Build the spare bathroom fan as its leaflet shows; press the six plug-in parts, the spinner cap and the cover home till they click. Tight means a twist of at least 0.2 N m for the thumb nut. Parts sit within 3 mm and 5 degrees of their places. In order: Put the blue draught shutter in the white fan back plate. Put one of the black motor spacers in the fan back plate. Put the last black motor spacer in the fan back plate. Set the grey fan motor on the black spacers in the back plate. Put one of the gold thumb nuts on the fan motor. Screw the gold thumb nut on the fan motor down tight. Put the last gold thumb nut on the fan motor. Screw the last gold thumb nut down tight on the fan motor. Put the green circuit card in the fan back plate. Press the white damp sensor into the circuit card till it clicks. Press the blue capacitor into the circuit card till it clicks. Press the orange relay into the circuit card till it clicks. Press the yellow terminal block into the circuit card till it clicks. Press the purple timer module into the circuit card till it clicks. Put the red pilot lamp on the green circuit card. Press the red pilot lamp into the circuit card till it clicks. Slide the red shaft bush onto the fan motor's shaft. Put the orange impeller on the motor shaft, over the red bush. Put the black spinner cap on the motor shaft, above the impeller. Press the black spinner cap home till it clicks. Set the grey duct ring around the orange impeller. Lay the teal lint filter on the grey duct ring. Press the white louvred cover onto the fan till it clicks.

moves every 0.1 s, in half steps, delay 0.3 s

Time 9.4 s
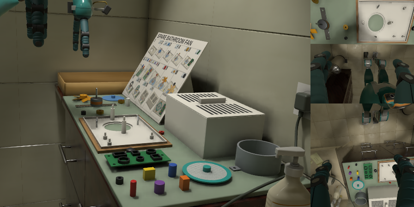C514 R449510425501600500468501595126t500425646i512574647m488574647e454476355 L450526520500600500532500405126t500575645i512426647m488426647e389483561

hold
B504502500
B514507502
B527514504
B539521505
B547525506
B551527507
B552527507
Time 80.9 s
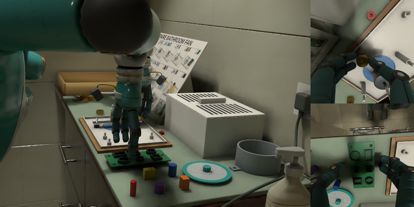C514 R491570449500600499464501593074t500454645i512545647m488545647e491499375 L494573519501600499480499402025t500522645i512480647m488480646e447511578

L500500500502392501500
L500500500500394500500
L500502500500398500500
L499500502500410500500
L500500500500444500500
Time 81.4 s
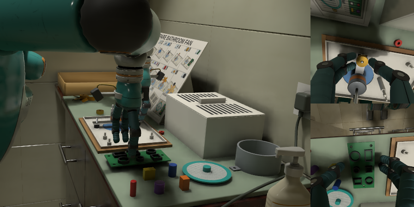C514 R491570449500600499464501593074t500454645i512545647m488545647e491500375 L494573519500600499572499430025t500522645i512480647m488479646e447513578

L500500500500480500500
hold
hold
L500500500500500500500
Lt500497501i500505500m500503501
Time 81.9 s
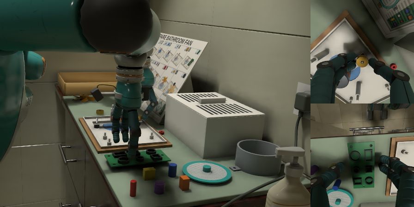C514 R491570449500600499464501593074t500454645i512545647m488545647e491500375 L494573519500600499594499466025t500522645i512480647m488479646e447514578

Lt500496501m500504501
Lt500496500i500506500m500504500
Lt500501500i500506500m500506500
Li500506500m500506500
Li500501500
L501500498t500497499i500502499m500501499
Lt500492498i500505498m500503498
Lt500488496i500509497m500506497
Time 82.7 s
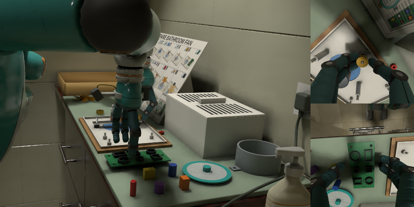C514 R491570449500600499464501593074t500454645i512545647m488545647e491499375 L494573519500600500594499466019t500521646i512485647m488486647e447514578

Lm500507497
hold
Lt500491497i500509496m500507497
L500498500500506500500
L500498500500538500500m500507498
L500498500500572500500
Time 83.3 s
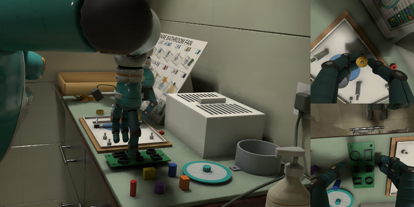C514 R491570449500600499464501593074t500454645i512545647m488545647e491500375 L494573519500600500594499466015t500519645i512486647m488486646e447514578

L500498500500596500500
L500498500498606499500
L500498500498608499500
L498498499500608500500t500490496i500509497m500508497
L500498500500608500500t500491497i500508498m500507498
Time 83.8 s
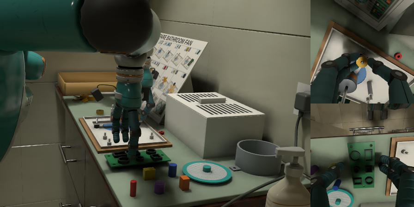C514 R491570449500600499464501593074t500454645i512545647m488545647e491499375 L494573519500600499554499416015t500518645i512487646m488486647e447513578

L500500500500610500500
L500498500500608500500t500490496i500509497m500508497
L500498500500608500500t500490497i500508497m500507497
L500500500500608500500t500489496i500509497m500508497
L500498500498610499500t500488495i500510496m500509496
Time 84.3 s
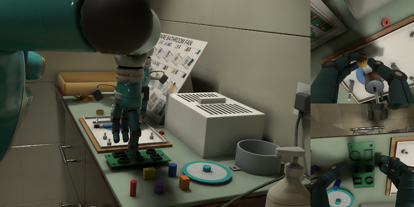C514 R491570449500600499464501593074t500454645i512545647m488545647e491499375 L494573519500600499458499409015t500519645i512487647m488487647e447512578

L500498500498610499500t500491496i500507497m500506497
L500498500500608500500t500490496i500508497m500507497
L500498500501608498500t500491497i500507497m500506498
L500498500500608500500t500490496i500508497m500507497
L500498500500604500500t500490497e500488500
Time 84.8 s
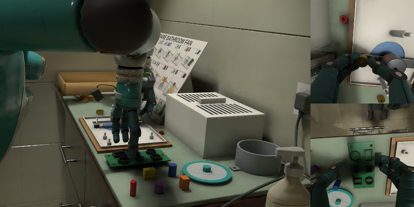C514 R491570449500600499464501593074t500454645i512545647m488545647e491500375 L494573519500600499401500486014t500519645i512487647m488487646e447511578

L500498500500590500500t500489496i500509497m500508497
L500498500500556500500t500491497i500507497m500506498
hold
hold
hold
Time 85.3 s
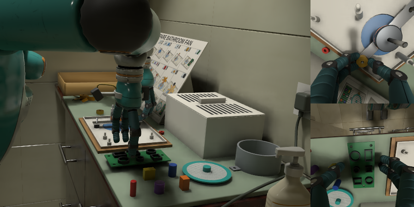C514 R491570449500600499464501593074t500454645i512545647m488545647e491499375 L494573519500600499422500563015t500519645i512487647m488487646e447510578

Lt500495499i500504499m500503499
L500498500500494500500t500499500i500500501m500501500
L500498500500464500500t500501500i500498500m500498500
L500500500500428500500t500503500i500497500m500497500
L500500500500404500500t500504499i500496499m500496499
L500500500500394500500
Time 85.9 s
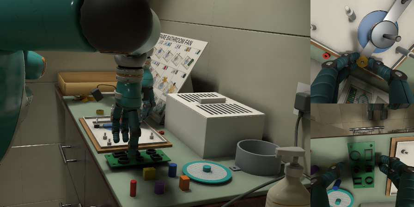C514 R491570449500600499464501593074t500454645i512545647m488545647e491499375 L494573519500600499420500560017t500520646i512486647m488486647e447510578

L500500500500392500500t500501500m500498500
L500500500500390500500t500499500i500496500m500497500
L500500500500392500500t500498500
L500500500500392500500
L500500500500390500500i500499500
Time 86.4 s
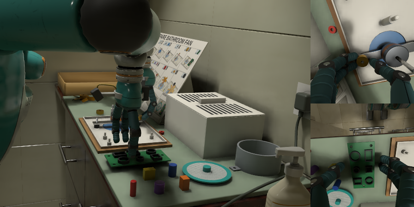C514 R491570449500600499464501593074t500454645i512545647m488545647e491499375 L494573519500600499403500474024t500523645i512482647m488482646e447511578

L500500500500392500500
L500500500500392500500e500498500
L500500500500390500500
L500500500500390500500
L500500500499390502500
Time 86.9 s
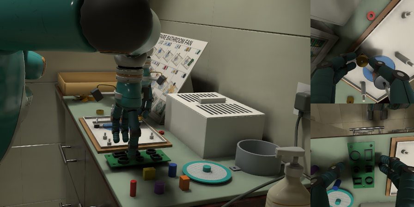C514 R491570449500600499464501593074t500454645i512545647m488545647e491499375 L494573519500600499479499402025t500522645i512479647m488480646e447512578

L500500500499392502500
L499500502500392500500
L499500502502398501500
L500500500500410500500
L499500497500444500500
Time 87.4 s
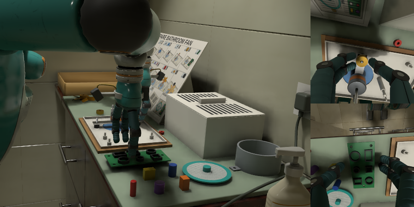C514 R491570449500600499464501593074t500454645i512545647m488545647e491499375 L494573519500600499572499430025t500522645i512479647m488480646e447513578

L500500500500480500500
hold
L500500500
hold
hold
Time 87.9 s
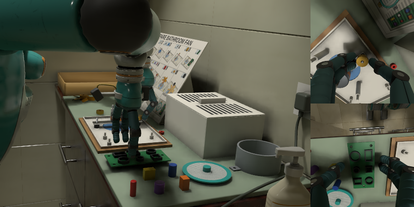C514 R491570449500600499464501593074t500454645i512545647m488545647e491499375 L494573519500600499594499467025t500522645i512479647m488480646e447514578

hold
L500502500
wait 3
Lt500495500i500505500m500504500
hold
Lt500498500i500505500m500504500
L500500500500508500500t500501500i500505500m500504500
L498500499500538500500i500505500m500504500
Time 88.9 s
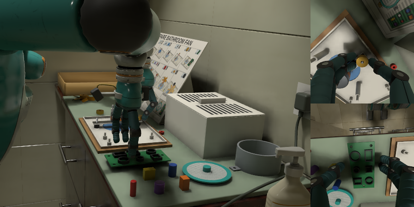C514 R491570449500600499464501593074t500454645i512545647m488545647e491499375 L494573519500600499594499466021t500520646i512482647m488482646e447514578

L498500499500572500500i500501500m500504500
L500500500500596500500m500505500
L503500499500606500500m500505500
L502500501500608500500t500497499i500504499m500501500
L502500501499608497500t500492497i500508497m500504498
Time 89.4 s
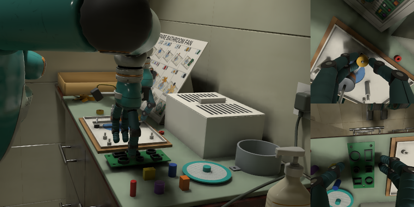C514 R491570449500600499464501593074t500454645i512545647m488545647e491499375 L493573519500600499569499428018t500521646i512484647m488487647e447513578

L502500501499608497500t500487495i500512496m500507496
L503500499500610500500t500487495i500512495m500509496
L503498499500610500500
L503498499500608500500
L503498499498610499500i500511496
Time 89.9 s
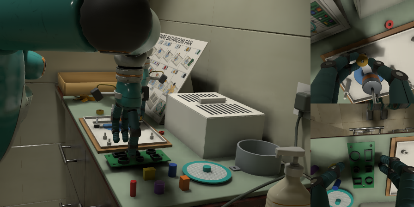C514 R491570449500600499464501593074t500454645i512545647m488545647e491499375 L493574519500600499477499403014t500519645i512486647m488489646e447512578

L501498498498610499500
L501498498498608499500
L502498497500608500500
L500498496500610500500
L499498497498608499500
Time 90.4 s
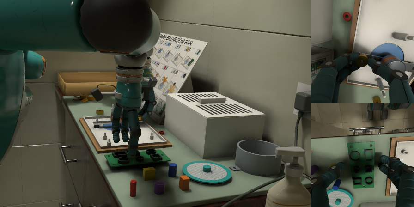C514 R491570449500600499464501593074t500454645i512545647m488545647e491499375 L494574519500600499403500477014t500519645i512486647m488489646e447511578

L499498497498602499500
L499498497500590500500
L498498496500556500500
L498498496500522500500
hold
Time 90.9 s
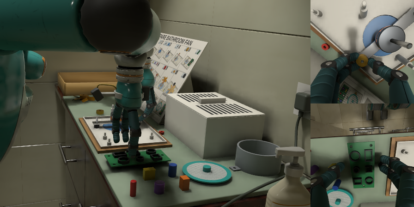C514 R491570449500600499464501593074t500454645i512545647m488545647e491499375 L494574519500600499421501561014t500519645i512486647m488489646e447511578

hold
Lt500491497i500509497m500506498
L498498499500492500500t500497499i500503499m500502499
L498498499500462500500t500501500i500499500m500499500e502492501
L498498499500426500500t500502500i500498500m500498500
L498498499500404500500t500503500i500496500m500497500
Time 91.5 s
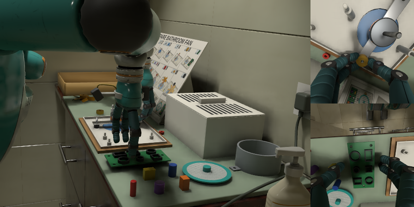C514 R491570449500600499464501593074t500454645i512545647m488545647e491499375 L494574519501600499423501563015t500519645i512486647m488488646e447510578

L500498500500394500500t500503500
L500502500499392502500
L500502500499390502500t500500499m500500499
L500500500500392500500t500498500
L500500500500390500500i500497500m500497500
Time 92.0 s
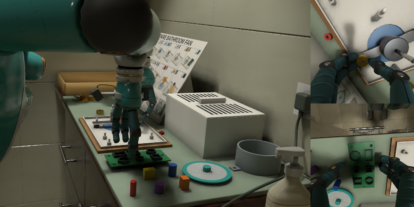C514 R491570449500600499464501593074t500454645i512545647m488545647e491500375 L494573519501600499400501494022t500522645i512482647m488484647e447510578

L500500500500390500500m500495501
L500500500500392500500
L500500500500392500500
L500500500499390502500m500499500
L500500500500392500500
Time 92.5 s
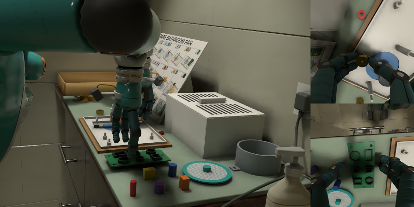C514 R491570449500600499464501593074t500454645i512545647m488545647e491500375 L494573519501600499451500413023t500521645i512479647m488482646e447512578

L500500500502390501500e501498498
L500500500502392501500t500501500
L500500500500392500500m500499500
L500500500500398500500
L499500502500410500500
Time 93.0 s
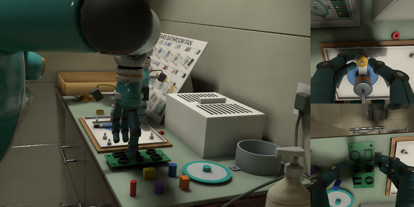C514 R491570449500600499464501593074t500454645i512545647m488545647e491500375 L494573519500600499547499412024t500521645i512479647m488480647e447512578

L500500500500444500500
hold
hold
hold
Lt500496500i500506499m500505500
